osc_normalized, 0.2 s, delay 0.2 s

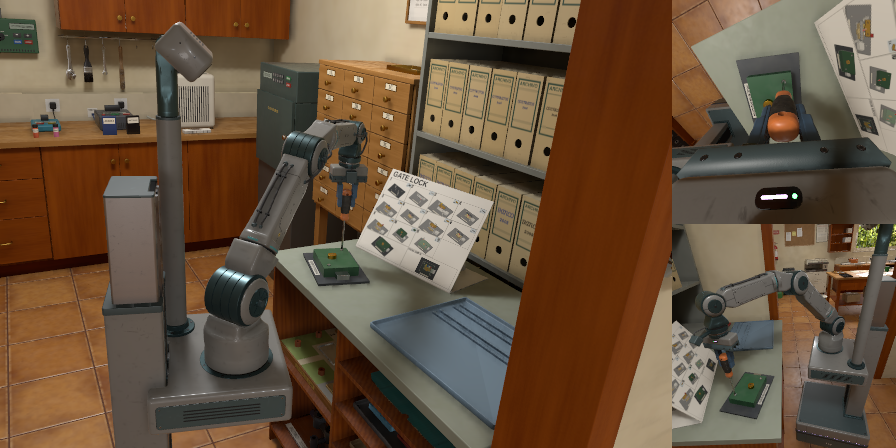R 437 496 204, 0 1 -100, 100 -2 0, 32. Base. Camera -33 -1118 750, 25 91 -35, 97 -24 7

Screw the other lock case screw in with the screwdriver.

[-0.006, 0.001, 0.000, -0.003, 0.004, -0.695, 0.60, 0.000, 0.000, 0.000]
